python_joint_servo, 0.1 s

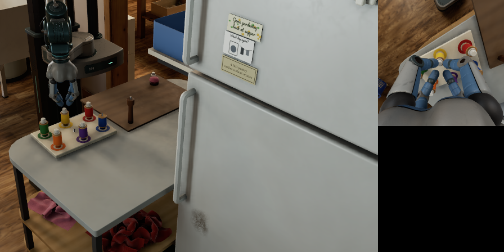R joints 63 -33 18 98 0 64 -46, 475 -339 124, 0 0 -100, 96 28 0, 22, tips 0 -21 158, 19 0 158, 0 19 158, -19 0 158. Torso joints 530. Camera 1808 -1103 988, -57 62 -54, 70 71 7
arm.servo_j([1.091, -0.576, 0.320, 1.708, -0.002, 1.115, -0.797])
arm.gripper.move(0.022)
arm.move_thumb(0.000, -0.021, 0.158)
arm.move_index(0.019, 0.000, 0.158)
arm.move_middle(0.000, 0.019, 0.158)
arm.move_ring(-0.019, 0.000, 0.158)
torso.move(0.530)

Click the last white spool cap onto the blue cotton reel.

arm.servo_j([1.091, -0.645, 0.227, 1.796, -0.003, 1.122, -0.778])
arm.gripper.move(0.026)
arm.move_thumb(0.000, -0.022, 0.158)
arm.move_index(0.022, 0.000, 0.158)
arm.move_middle(0.000, 0.022, 0.157)
arm.move_ring(-0.022, 0.000, 0.158)
